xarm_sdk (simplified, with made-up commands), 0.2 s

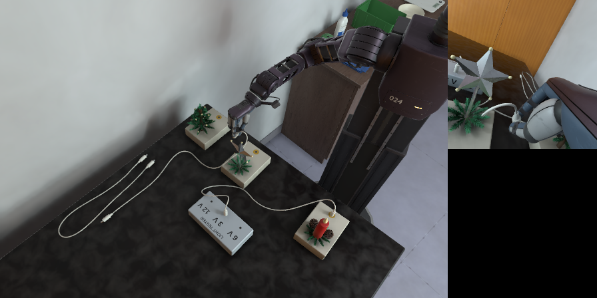R 305 -450 1122, 44 8 -90, 76 -56 33, 2, tips 13 29 105, 13 49 107, 6 37 57, -8 35 51, -18 34 46. Base. Camera 964 -133 2071, -50 -28 -82, -49 87 0
arm.set_servo_cartesian([305.3, -450.2, 1121.9, 160.0, -17.6, 60.0])
arm.set_gripper_position(18)
arm.move_thumb(12.9, 28.8, 104.8)
arm.move_index(13.0, 49.3, 106.9)
arm.move_middle(5.7, 36.9, 56.7)
arm.move_ring(-8.1, 34.8, 50.9)
arm.move_little(-17.7, 33.8, 45.6)
base.move(0.0, 0.0, 0.0)

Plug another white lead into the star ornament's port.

arm.set_servo_cartesian([290.5, -433.1, 1121.0, 165.1, -24.5, 53.3])
arm.set_gripper_position(0)
arm.move_thumb(13.8, 36.1, 102.8)
arm.move_index(14.1, 41.8, 104.7)
arm.move_ring(-8.2, 34.9, 50.5)
arm.move_little(-17.4, 33.0, 45.2)
base.move(0.1, -0.2, 0.0)
